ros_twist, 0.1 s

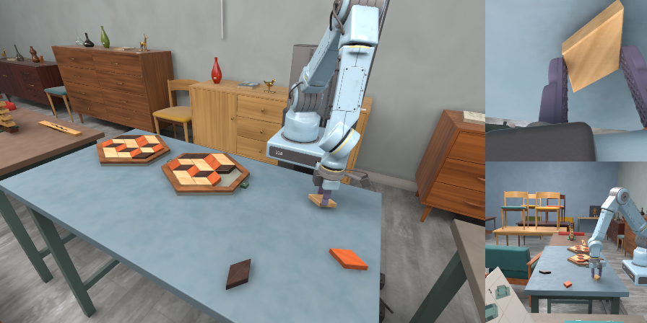R 438 185 33, 0 0 -100, -90 -43 0, 41. Base. Camera 1046 224 469, -78 -40 -49, -47 88 2

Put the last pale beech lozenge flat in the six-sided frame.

twist: {linear: {x: 0.010, y: -0.096, z: 0.085}, angular: {x: 0.00, y: 0.00, z: 0.00}}
gripper: {position: 0.032}
cmd_vel: {linear: {x: 0.000, y: 0.000}, angular: {z: 0.00}}
